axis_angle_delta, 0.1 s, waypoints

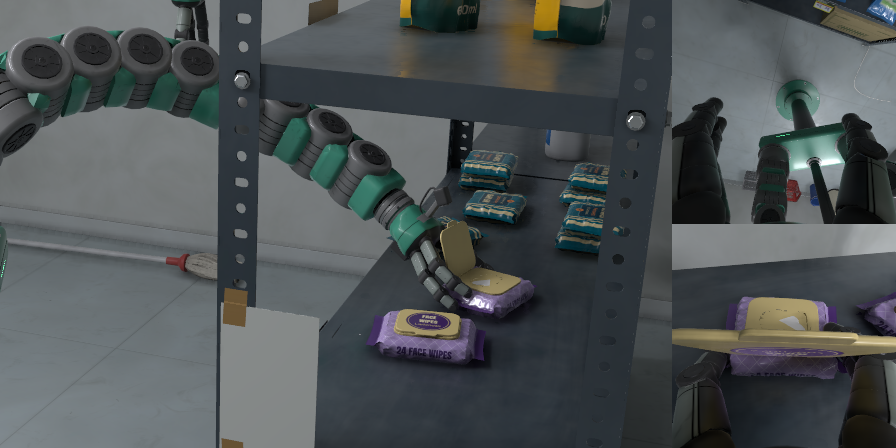R 844 -385 973, 59 -63 -52, -68 -72 10, 104, tips 0 -63 147, 12 51 147, -12 64 147. L 474 62 1217, 0 0 -100, -27 -96 0, 126, tips 0 75 145, 12 -74 147, -12 -74 147. Camera 336 -1797 1553, 20 93 -32, 98 -20 4

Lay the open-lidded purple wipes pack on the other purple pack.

right position: 0.0 0.0 0.0; rotation: 0.16 -0.47 -0.87 0.7; gripper: 8.3; thumb: 0.0 1.2 0.1; index: 0.0 -0.5 0.0; middle: 0.0 -1.3 0.2
left position: 0.0 0.0 0.0
